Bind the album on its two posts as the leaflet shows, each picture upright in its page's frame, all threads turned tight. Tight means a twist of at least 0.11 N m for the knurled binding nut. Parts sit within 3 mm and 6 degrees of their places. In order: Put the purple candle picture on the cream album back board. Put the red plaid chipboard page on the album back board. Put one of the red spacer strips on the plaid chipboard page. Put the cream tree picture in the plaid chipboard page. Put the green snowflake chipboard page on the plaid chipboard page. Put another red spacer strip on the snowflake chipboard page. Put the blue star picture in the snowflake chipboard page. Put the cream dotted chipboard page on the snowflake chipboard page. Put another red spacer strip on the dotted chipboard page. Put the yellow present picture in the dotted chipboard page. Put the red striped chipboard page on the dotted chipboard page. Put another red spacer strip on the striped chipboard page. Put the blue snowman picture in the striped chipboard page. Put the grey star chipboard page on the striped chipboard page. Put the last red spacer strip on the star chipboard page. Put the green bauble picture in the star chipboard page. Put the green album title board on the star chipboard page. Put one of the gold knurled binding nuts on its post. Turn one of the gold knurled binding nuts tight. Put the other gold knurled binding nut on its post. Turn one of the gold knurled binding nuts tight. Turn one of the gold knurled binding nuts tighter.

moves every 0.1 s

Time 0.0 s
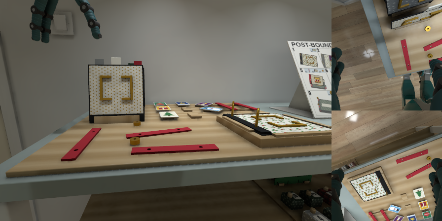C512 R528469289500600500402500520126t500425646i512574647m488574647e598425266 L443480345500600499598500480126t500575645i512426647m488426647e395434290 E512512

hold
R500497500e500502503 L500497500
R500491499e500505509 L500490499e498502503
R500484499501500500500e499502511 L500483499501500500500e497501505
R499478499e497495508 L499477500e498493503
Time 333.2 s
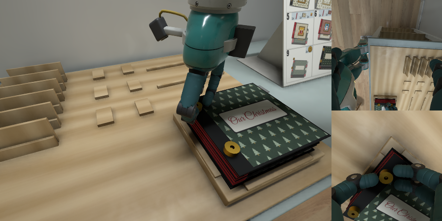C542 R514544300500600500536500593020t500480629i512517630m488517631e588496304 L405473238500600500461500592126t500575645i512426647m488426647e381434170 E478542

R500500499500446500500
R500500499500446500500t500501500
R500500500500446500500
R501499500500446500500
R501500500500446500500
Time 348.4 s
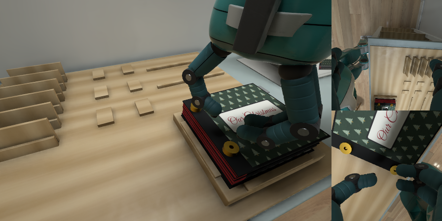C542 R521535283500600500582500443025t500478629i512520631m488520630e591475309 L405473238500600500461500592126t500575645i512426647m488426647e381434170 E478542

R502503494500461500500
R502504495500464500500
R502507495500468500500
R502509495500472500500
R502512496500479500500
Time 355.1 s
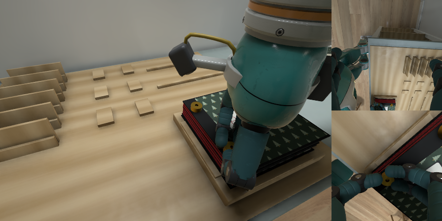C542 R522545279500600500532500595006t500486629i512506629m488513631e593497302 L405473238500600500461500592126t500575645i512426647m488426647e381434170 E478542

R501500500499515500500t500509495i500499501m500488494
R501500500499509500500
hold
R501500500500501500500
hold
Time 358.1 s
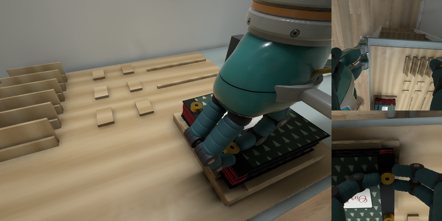C542 R523545279500600500408500461013t500484629i512514631m488514631e592481307 L405473238500600500461500592126t500575645i512426647m488426647e381434170 E478542

Rt500498500i500495500m500495500
R500500500500501500500i500495500m500495500
Rt500502499i500498499m500498499
R500500500500501500500t500508496i500495496m500495496
R501500500500502500500t500513493i500492494m500491494
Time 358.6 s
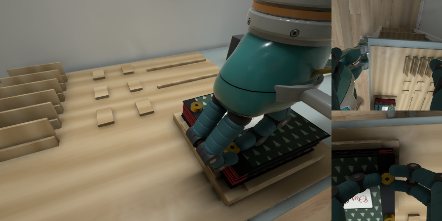C542 R523545279500600500407500462009t500485629i512511630m488511630e592481307 L405473238500600500461500592126t500575645i512426647m488426647e381434170 E478542

R501500500500503500500t500512493i500490494m500490494
R500499500500505500500t500512493i500489494m500489494
R499499500500508500500
R499500500500513501500
R500500500500517501500t500512493
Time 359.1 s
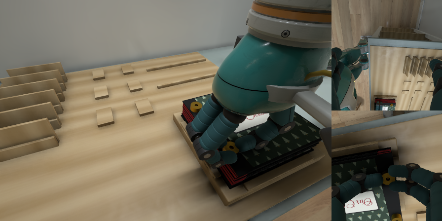C542 R523545279500600500402500478006t500487628i512510630m488510630e592482307 L405473238500600500461500592126t500575645i512426647m488426647e381434170 E478542

R500499499500518500500t500509495i500492496m500492496
R500499499500518500500
R500500500500519500500t500511494i500492496m500490495
R500499500500518500500t500512493i500491495m500488494
R500499500500514500500
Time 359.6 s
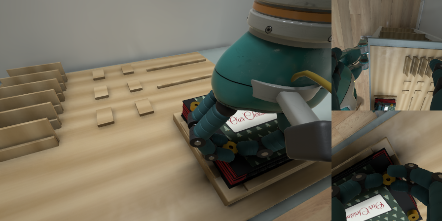C542 R523545279500600500401500511006t500487629i512508630m488512631e592484306 L405473238500600500461500592126t500575645i512426647m488426647e381434170 E478542

R500500500500509500500m500487493
R500500501500507500500
R500500501500507500500
R500500501500507500500
R500500501499506500500
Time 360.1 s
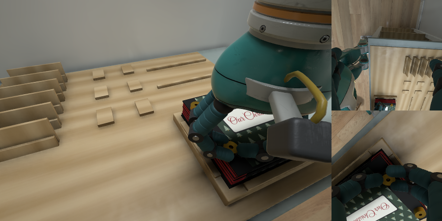C542 R522545279500600500403500524006t500487629i512507630m488512631e592485306 L405473238500600500461500592126t500575645i512426647m488426647e381434170 E478542

hold
R500499501500501500500
hold
Ri500494496
R500500501500501500500
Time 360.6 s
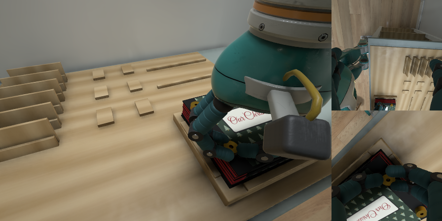C542 R522545279500600500403500526005t500487629i512507630m488512631e593485306 L405473238500600500461500592126t500575645i512426647m488426647e381434170 E478542

R500500501500504500500
R500500502500509500500
R500500502499515500500
R500500502499520500500
R500500502500522500500
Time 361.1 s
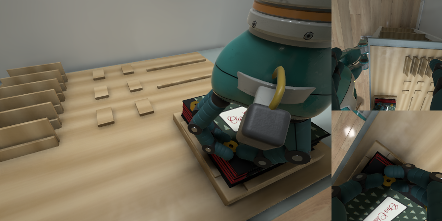C542 R521544279499600500413500550004t500488628i512505629m488512630e591486305 L403473239500600500462500593126t500575645i512426647m488426647e378433171 E478542

R500500502500522499500i500497497m500486492
R501500502500523499500
R501500503500522500500i500500499e502501499
R500500501500495500500
Ri500501501m500484491
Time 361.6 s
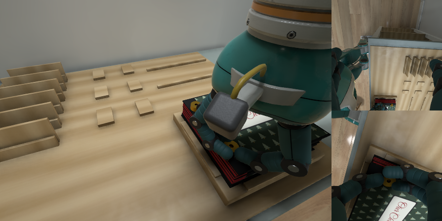C542 R522545279500600500422500563004t500488628i512503628m488513631e592488306 L405473238500600500461500592126t500575645i512426647m488426647e381434170 E478542

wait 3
Rt500508495m500488494
Rt500502499m500496499
R500500501t500499500i500501500m500501500
Rt500498500i500503500m500502500
Rt500497499i500504500m500503499
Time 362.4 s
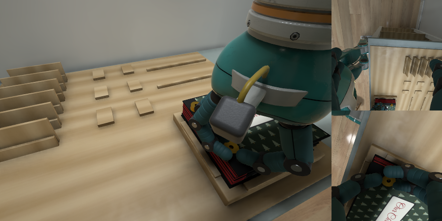C542 R522545278500600500422500562008t500485629i512504628m488515631e592488306 L405473238500600500461500592126t500575645i512426647m488426647e381434170 E478542

Rt500496499i500507500m500504499
Rt500495500i500514501m500504499
Rt500498501i500515503m500503500
Rm500499500
Ri500503501
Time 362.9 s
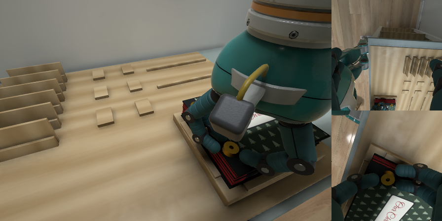C542 R522545279500600500422500562021t500481629i512520630m488519630e592488305 L405473238500600500461500592126t500575645i512426647m488426647e381434170 E478542

Ri500499500
Ri500498500
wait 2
R501500502t500504500i500495500m500495500
R501501503
R501501502500501500500t500504500i500495500m500495500
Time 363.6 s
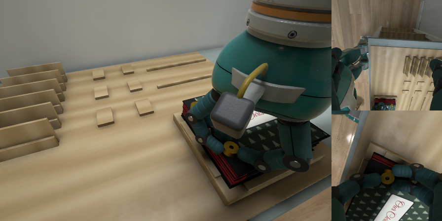C542 R523545280500600500422500562013t500484629i512514630m488514630e593488305 L405473238500600500461500592126t500575645i512426647m488426647e381434170 E478542

Rt500499500i500495500m500495500
R500500500500501500500t500498500i500501500m500495500
Ri500501500m500495500
R500500500500502500500t500502499i500498499m500499499
R500500500500503500500t500507497i500493497m500496497
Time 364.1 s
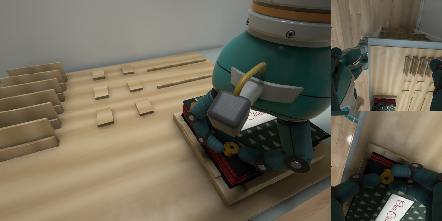C542 R523545280500600500424500565011t500484629i512513631m488510631e593488305 L405473238500600500461500592126t500575645i512426647m488426647e381434170 E478542

R500500500500505500500
R500500500500508500500t500507496i500494497m500495497
R500499500500512500500t500508496i500493497m500494497
R500499500500516500500
R499500500500517500500t500509495i500491496m500494497
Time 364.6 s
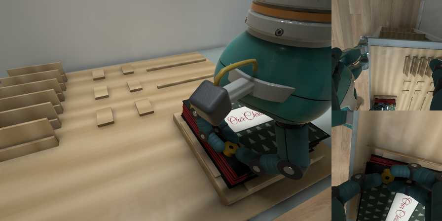C542 R523545280500600500439500579007t500486629i512512631m488507629e593489305 L405473238500600500461500592126t500575645i512426647m488426647e381434170 E478542

R499500500500517500500t500510494i500490495
R499500500500518501500t500511493i500489494m500494497
R499500500500518500500t500513492i500488493m500494497
R499499500500518500500i500487493
R499499501500516500500
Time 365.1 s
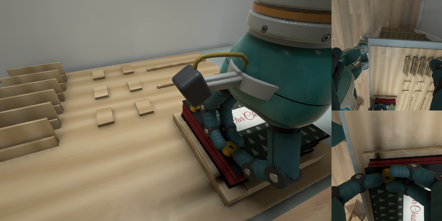C542 R523545279500600500468500595006t500486629i512511630m488506629e593491304 L405473238500600500461500592126t500575645i512426647m488426647e381434170 E478542

R499500501500510500500m500494497
R499500501
hold
hold
R499499501500503500500
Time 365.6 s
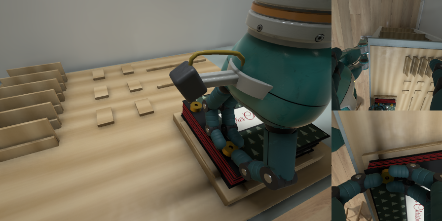C542 R523545279500600500474500596006t500486629i512510630m488506629e593492304 L405473238500600500461500592126t500575645i512426647m488426647e381434170 E478542

R499499501500507500500
R499500501500509500500
R499500501500511500500
R499500501500513500500
R499500501500512500500
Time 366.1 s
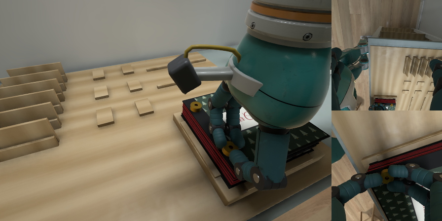C542 R522545279500600500493500600006t500486629i512510630m488507629e593494303 L405473238500600500461500592126t500575645i512426647m488426647e381434170 E478542

R499500502500508500500
hold
hold
R500500500500500500500
hold
hold
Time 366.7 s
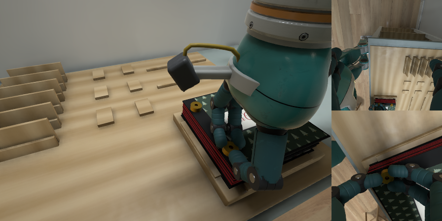C542 R522545279501600500497500600006t500486629i512510630m488508629e593494303 L405473238500600500461500592126t500575645i512426647m488426647e381434170 E478542

hold
hold
R500500501500497501500
R500500501499492501500
R500500500499487501500
R500500500500484500500
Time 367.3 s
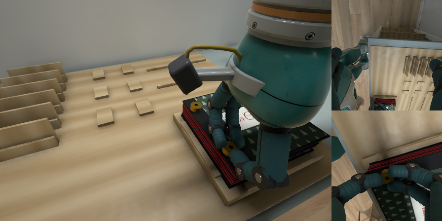C542 R522545279500600499485501599006t500486629i512510630m488507629e594493303 L405473238500600500461500592126t500575645i512426647m488426647e381434170 E478542

R500500500500483500500
R500500500500482500500t500512492i500490494m500495498
R500500500500481500500t500510494i500492496m500497500
R500500500500481500500
R500500500500482501500i500492495
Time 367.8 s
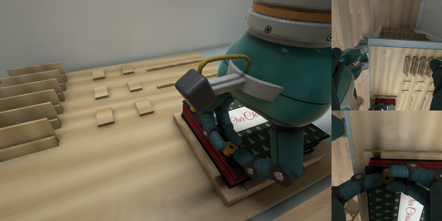C542 R523545279500600500452500588006t500486629i512511630m488507630e593491304 L405473238500600500461500592126t500575645i512426647m488426647e381434170 E478542

R500500500500482501500i500491495
R500500500500482500500
R500500500500483500500
R500500500500489500500
hold
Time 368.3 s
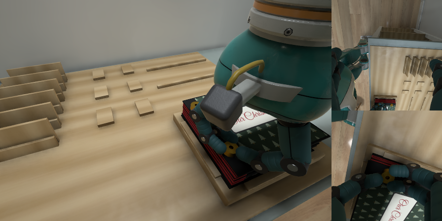C542 R523545279499600500429500570006t500486629i512511631m488507630e593489305 L405473238500600500461500592126t500575645i512426647m488426647e381434170 E478542

hold
R500501499500509500500
R500501499500520500500
R500500499499531500500i500490494m500496499
R499500499499541500500t500511493i500489493m500495498
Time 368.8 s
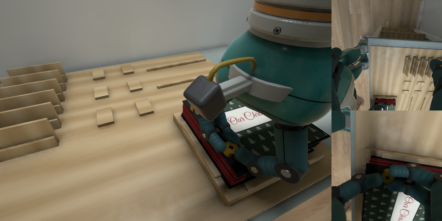C542 R523545279500600500450500586006t500486629i512511631m488507630e593491304 L405473238500600500461500592126t500575645i512426647m488426647e381434170 E478542

R499501500500548500500t500512492i500488492m500493497
R499501500500553500500t500511493i500489493m500495498
R499500501500555500500t500513492i500488493m500494498e500512495
R500500501500556500500m500493497
R501500502500557500500i500491494m500489493
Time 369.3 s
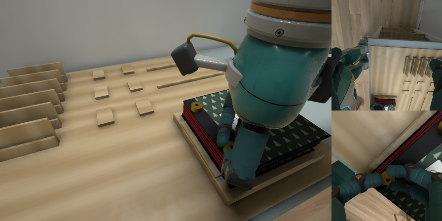C542 R522545279500600500543500590005t500487628i512507630m488511631e593498301 L405473238500600500461500592126t500575645i512426647m488426647e381434170 E478542

R501500502500553500500i500493495
R502500501500533500500i500496497m500486492
R503501500500512500500i500499500m500484492
hold
hold
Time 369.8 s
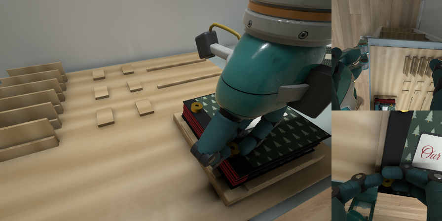C542 R522545280500600500582500558004t500486629i512502626m488512631e593502299 L405473238500600500461500592126t500575645i512426647m488426647e381434170 E478542

R500500500500500500500i500502502m500484491
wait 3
R500500500
hold
hold
Rt500513491i500503503m500483490
Rm500484491
Rt500506496i500501501m500492496
Rt500499500i500500499m500499500
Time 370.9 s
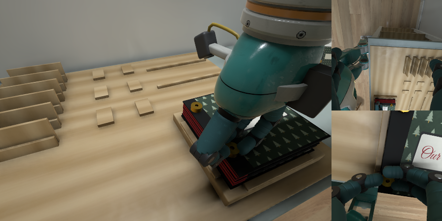C542 R522545280500600500582500558005t500487629i512503628m488513631e592502299 L405473238500600500461500592126t500575645i512426647m488426647e381434170 E478542

Rt500498500i500501499m500501500
Rt500497500i500503500m500502500
Rt500497499i500504500m500503499
Rt500496500i500510502m500504500
Rt500498500i500512503m500503499
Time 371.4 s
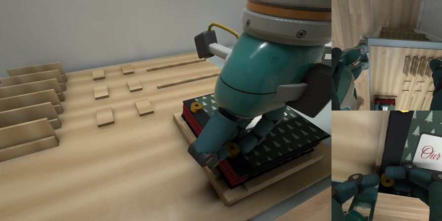C542 R522545280500600500582500558013t500482629i512508627m488517631e592502299 L405473238500600500461500592126t500575645i512426647m488426647e381434170 E478542

Rt500500501i500509503m500500499
hold
Rt500501500m500499500
R501500500500498500500
R502501499500495500500
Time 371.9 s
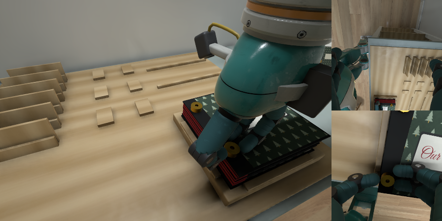C542 R522545280500600500581500559018t500482629i512516630m488517631e592502299 L405473238500600500461500592126t500575645i512426647m488426647e381434170 E478542

R502501499500490500500
R501500499500483500500i500500501
R500499500500473500500
R500499500500464500500
R500500500500457500500
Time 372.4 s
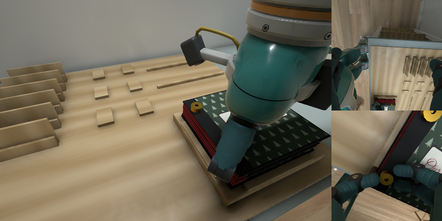C542 R522545279500600500551500586018t500482629i512517631m488517631e593499301 L405473238500600500461500592126t500575645i512426647m488426647e381434170 E478542

R500500500500451500500
R501500500500448500500
R501499500500447500500
R501500500500447500500
R500500500500447500500
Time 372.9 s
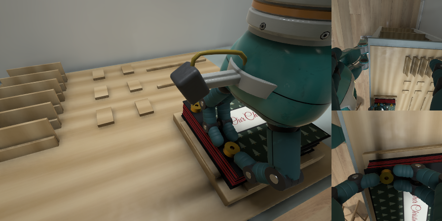C542 R523545279500600500459500591018t500482629i512516631m488517631e593492304 L405473238500600500461500592126t500575645i512426647m488426647e381434170 E478542

R500500500500446500500
R500500500500446501500
R500500500500447501500
R501500500500447500500
R500499500500447500500
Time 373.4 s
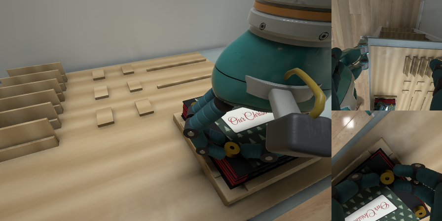C542 R523545279500600500401500514018t500482629i512516631m488517631e593486306 L405473238500600500461500592126t500575645i512426647m488426647e381434170 E478542

R500500501500447500500
R500500501500447500500
R500500501501446500500
R500500500501446500500
R500500500500447500500
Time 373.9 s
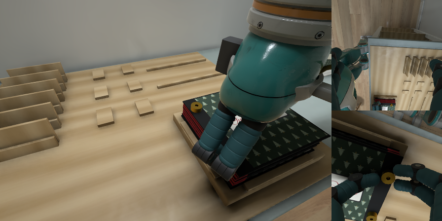C542 R523545280500600500435500424018t500482629i512516631m488517631e592480308 L405473238500600500461500592126t500575645i512426647m488426647e381434170 E478542

R500501500500447500500
R500501501500447500500
R500500501500461500500
R500500500500482500500
hold
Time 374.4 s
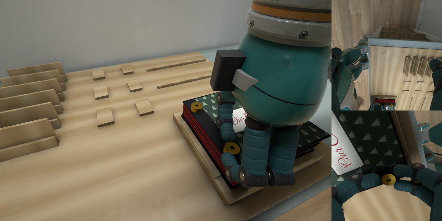C542 R523545280500600499505499400018t500482629i512516631m488517631e591476309 L405473238500600500461500592126t500575645i512426647m488426647e381434170 E478542

hold
hold
hold
R499501499
R499502499
R500502500501500500500
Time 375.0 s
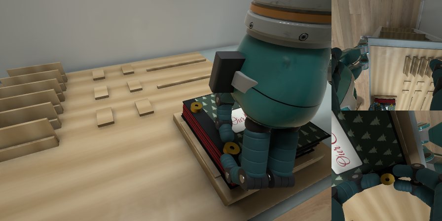C542 R522545279500600499505499400017t500482629i512516630m488517631e591476309 L405473238500600500461500592126t500575645i512426647m488426647e381434170 E478542

R500502500
hold
hold
R500502500t500504501i500497501m500496501
Rt500505500i500496500m500495500
R500503500500501500500t500502500i500496500m500495500
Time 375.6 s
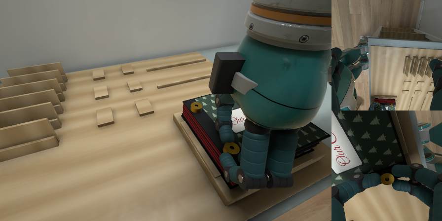C542 R520544279500600500504500400013t500484629i512514630m488514631e589476308 L403473239500600500462500593126t500575645i512426647m488426647e378433171 E478542

R500503500t500498500i500495500m500495500
Rt500499500i500500501m500500501
R500502500500501500500t500505498i500498499m500497499
R500503501500502500500t500511494i500495497m500494496
R501503501500503500500t500514492i500491495m500491494
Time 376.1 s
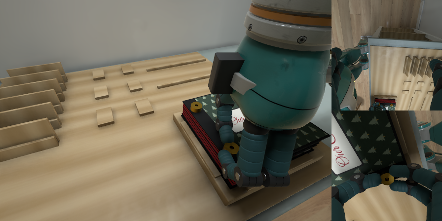C542 R522545280500600500503500400009t500485628i512511629m488511630e590477309 L405473238500600500461500592126t500575645i512426647m488426647e381434170 E478542

R501502500500506500500t500512493
R501501499500509500500t500512494i500491497m500491496e500499500
R501501499499511500500
R501501499499513500500
R501502499500514500500
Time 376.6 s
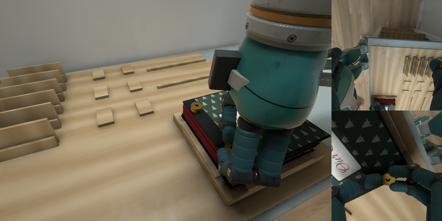C542 R520545279500600500486500401007t500486628i512510629m488510630e589476307 L403473239500600500462500593126t500575645i512426647m488426647e378433171 E478542

R500502499500514500500
R500502499500511500500
R500502499500508500500
R500502499500506500500
R499502499500505500500
